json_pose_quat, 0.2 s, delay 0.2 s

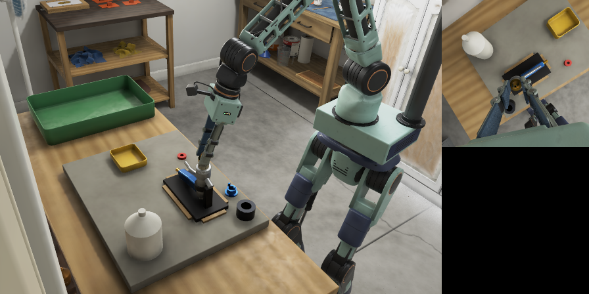R 575 -112 1055, 24 -13 -96, -44 -90 1, 27. Base. Camera 1143 560 1698, -56 -60 -58, -75 66 4
{"arm": {"position": [0.575, -0.112, 1.055], "rotation": [0.034, 0.965, -0.223, 0.134], "gripper": 0.027}, "base": [0.000, 0.000, 0.000]}

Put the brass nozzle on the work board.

{"arm": {"position": [0.575, -0.112, 1.084], "gripper": 0.019}}
